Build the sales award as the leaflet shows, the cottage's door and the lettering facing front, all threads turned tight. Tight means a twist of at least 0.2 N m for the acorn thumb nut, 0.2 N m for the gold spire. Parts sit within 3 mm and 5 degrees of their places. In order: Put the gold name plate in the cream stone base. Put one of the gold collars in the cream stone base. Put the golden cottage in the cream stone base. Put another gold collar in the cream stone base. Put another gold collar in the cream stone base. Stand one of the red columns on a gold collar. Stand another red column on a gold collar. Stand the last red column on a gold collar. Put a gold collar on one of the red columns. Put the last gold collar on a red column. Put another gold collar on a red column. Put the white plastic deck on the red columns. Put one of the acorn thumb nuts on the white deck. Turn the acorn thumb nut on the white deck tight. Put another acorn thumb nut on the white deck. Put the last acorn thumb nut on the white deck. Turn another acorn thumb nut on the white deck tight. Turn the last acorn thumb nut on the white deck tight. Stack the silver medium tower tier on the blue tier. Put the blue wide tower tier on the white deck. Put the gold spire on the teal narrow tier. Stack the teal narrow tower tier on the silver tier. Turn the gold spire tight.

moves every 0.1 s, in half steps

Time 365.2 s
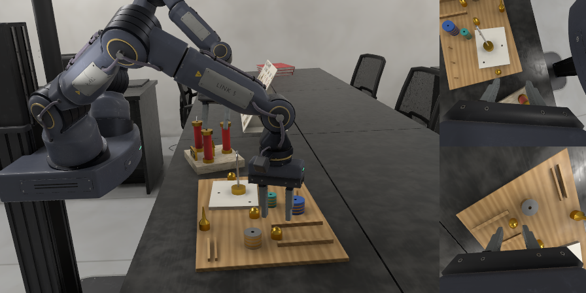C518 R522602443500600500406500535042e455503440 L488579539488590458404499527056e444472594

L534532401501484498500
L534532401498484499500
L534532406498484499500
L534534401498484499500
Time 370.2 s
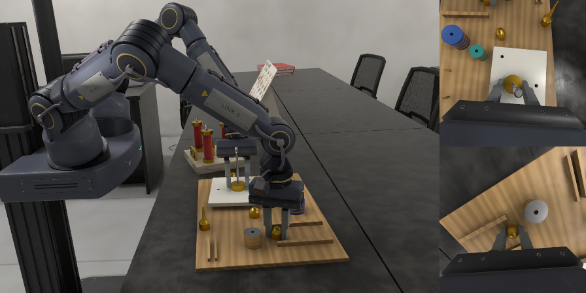C518 R522615444500600500407500536025e458509440 L502607499498590456400501505040e463496560

L498396503
L498380503499504502500
R498494503 L497384508499508502500
R496478509500496500500 L493404520500520500500
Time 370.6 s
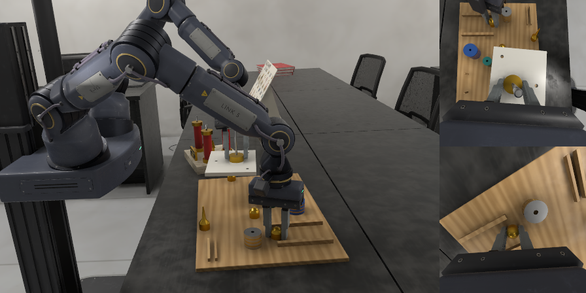C518 R522615444500600500407500536025e458509440 L502588500497590456400500506040e454484564

R490458520500490500500 L486432529500530500500
R480442545501480498500 L486462537500538500500
R469434569500468500500 L485478538500540500500
R462432583500460500500 L483490540500540500500
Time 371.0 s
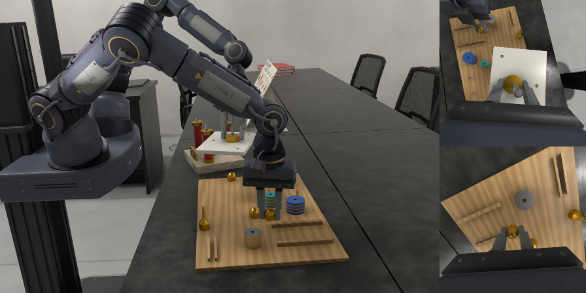C518 R518604452500600500403500523025e454500442 L500575507487590459405500531040e453481570

R461430588500460500500 L485488538499540502500
R462430586500460500500 L486488539499540502500
R462430586500460500500 L486488539500540500500
R461432588502460501500 L483490540500540500500
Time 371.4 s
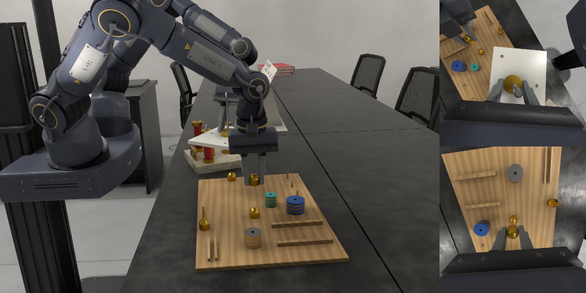C518 R511590469501600500400501494025e448489447 L497574514475590464418500557040e455482574

R462432586502460501500 L485488538500538500500
R462432586499460502500 L486488539500538500500
R462432583500460500500 L486488539500538500500
R462432586500460500500e483476517 L485490541500540500500
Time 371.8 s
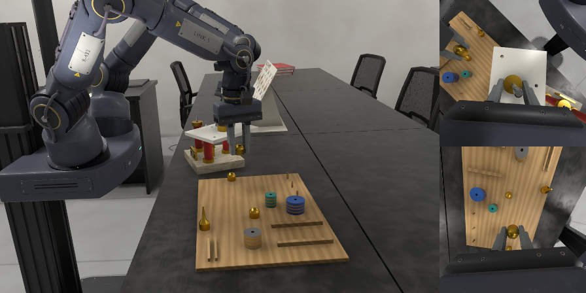C518 R504578485500600500405500469025e443481451 L494572521467590471434500575040e456482577

R463436582500462500500 L485490541500540500500
R469448566500468500500 L488488541500540500500
R476460550502476501500 L488488541500540500500
R487478525502488501500 L486488539502540501500
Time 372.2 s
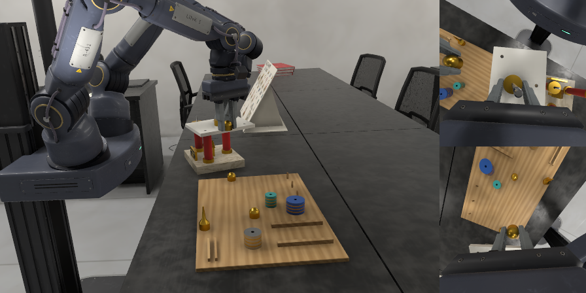C518 R497566500500600500416500445025e440477454 L492570530460590483462500592040e456482580

R496492509500496500500 L486490539500538503500
R499498502 L488488541500540500500
L488488543500540500500
L488488541500540500500
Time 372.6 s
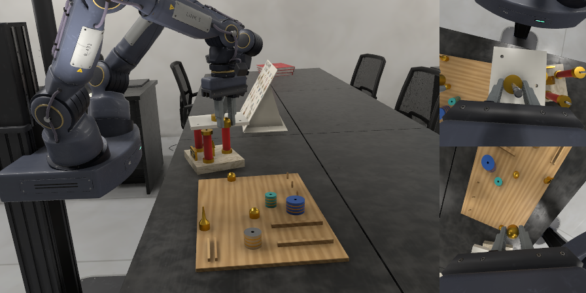C518 R497565502500600500418500443025e440477455 L490568537457590494486500599040e456481581

L488488541502538501500
L489488539500540500500
L489488539500540500500
L489488542500540500500
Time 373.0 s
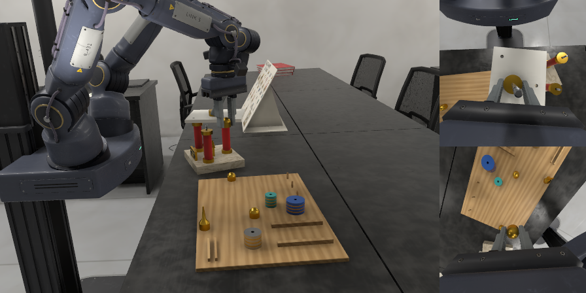C518 R496565502500600500417500444025e440477455 L487566547457590508518500598040e454480583

L489488542502538501500
L491490540502540501500
L490488537500540500500e491492519
L489488539500540500500
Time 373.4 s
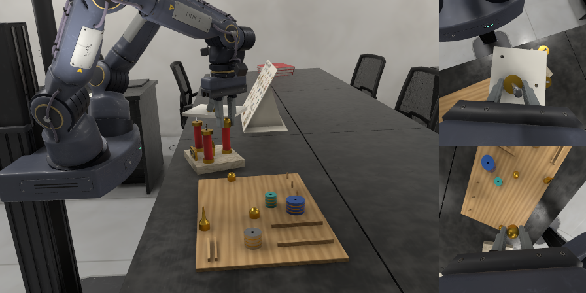C518 R496565501500600500417500444025e440477455 L486564555461590520545500590040e452478586

L489488542500540500500
L491488540500538500500
L492488539500538500500
L493488540500540500500
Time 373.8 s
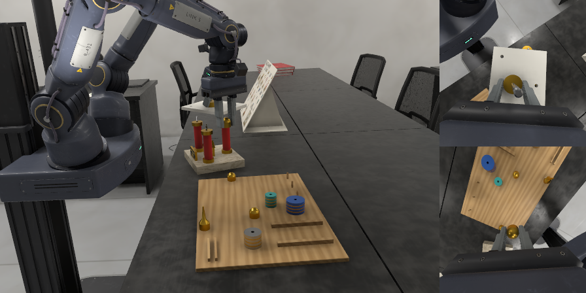C518 R496565502500600500417500444025e440477455 L484563563468590529568500574040e449475590

L493488540502540501500
L492488539501538498500
L492488539501540498500
L492488539500540500500
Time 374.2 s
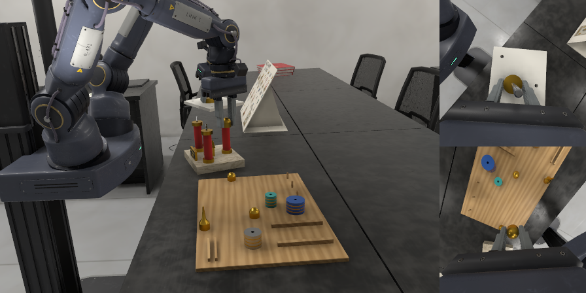C518 R496565502500600500417500444025e440477455 L483561571478590538586500551040e443471595

L494494535502538501500
L496520526500528500500
L494546518500520500500
L496554509
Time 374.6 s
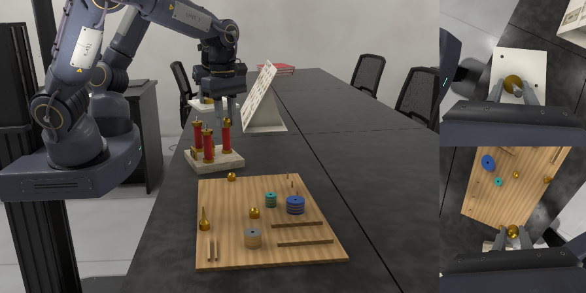C518 R496565502500600500417500444025e440477455 L482565577486590542595500532040e441471598

L498544503
R497498500 L500522500
L497508500
hold
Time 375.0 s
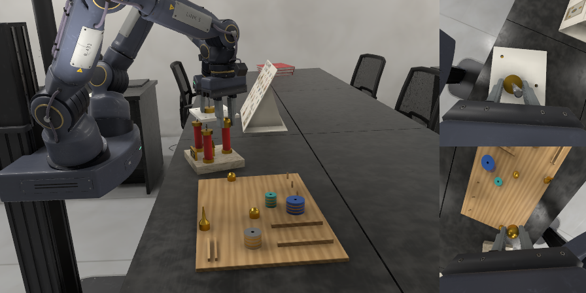C518 R496565502500600500417500444025e440477455 L482571577486590542595500531040e444472597

hold
hold
L500506497
L500516497
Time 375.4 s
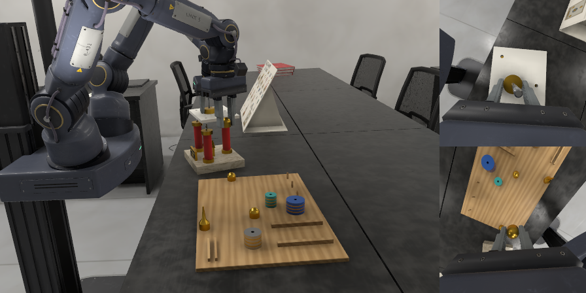C518 R496565502500600500417500444025e440477455 L482572577486590542595500531040e445472597

L498522499
L497520500
L498516499
L498514499
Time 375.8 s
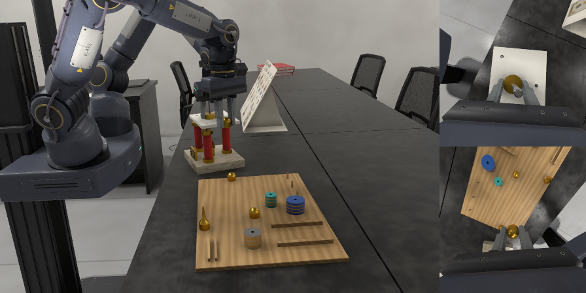C518 R496565502500600500417500444025e440477455 L482576577486590542595500531040e447474596

hold
L497502500
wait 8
L498498499
hold
hold
hold
L497500500
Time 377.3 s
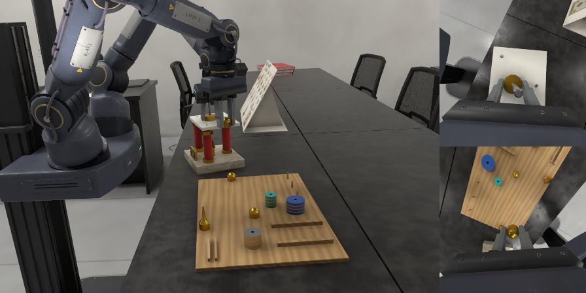C518 R496565502500600500417500444025e440477455 L482578576486590542595500531040e448475595

L497502500
L497506500
L497508500
hold
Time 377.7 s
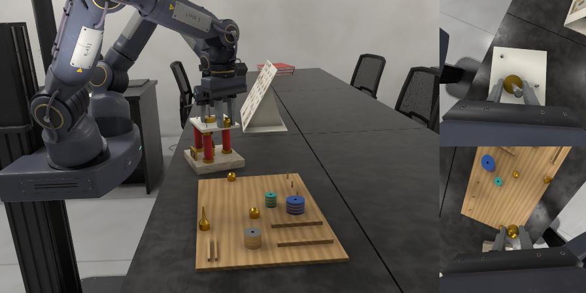C518 R496565502500600500417500444025e440477455 L482579576486590542595500531040e449475595

L499500502498502499500
hold
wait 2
L498500499500500500513
hold
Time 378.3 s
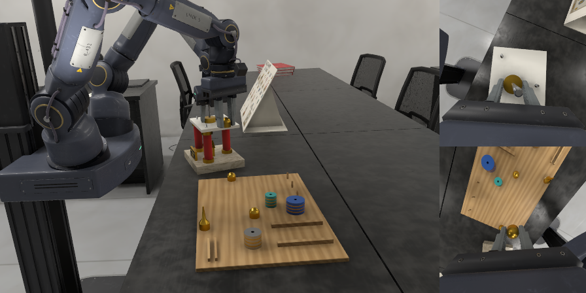C518 R496565502500600500417500444025e440477455 L482579576486590541595501530040e449475595

hold
hold
L499500502
hold
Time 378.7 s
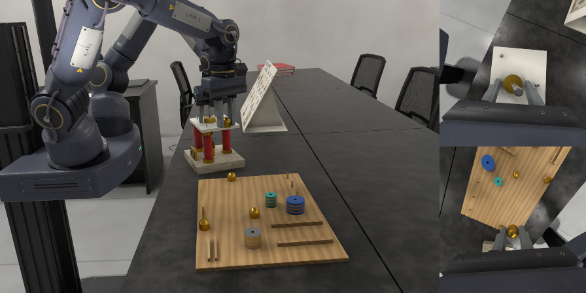C518 R496565502500600500417500444025e440477455 L482580576486590541595501530053e449475595

L499488502
L497468500
R495498511 L496440502498498499500
R489498529 L495416506497494498500
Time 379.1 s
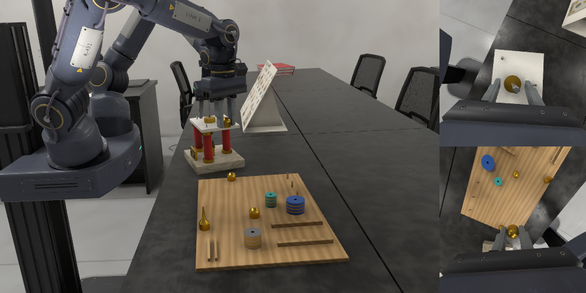C518 R496565502500600500417500444025e441477455 L482574576486590541595501531053e446473596

R479500556500498500500 L491418519495486496500
R471500580 L487452532492476494500
R467502600500496500500 L485484544487468493500
R465500606 L484500545486464492500
